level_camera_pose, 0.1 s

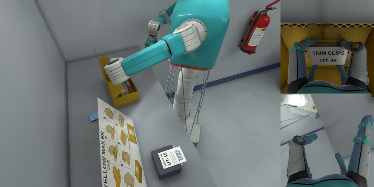R 33 754 1068, -11 99 12, -66 -16 73, 69, tips 0 -42 123, 94 0 110, 0 41 123, -93 0 111. L -173 852 805, 0 100 0, 92 0 -38, 75, tips 0 47 123, 46 0 123, 0 -42 123, -42 0 123. Base. Camera 891, -4 75 66, 100 6 0
R508688517489599512434484573069t500500500i500500500m500500500r500500500 L457713451500600500592500462075t500500500i500500500m500500500r500500500 B500500500

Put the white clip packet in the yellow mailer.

Ri502500498m500500499r497500497 Lt500501500i501500501
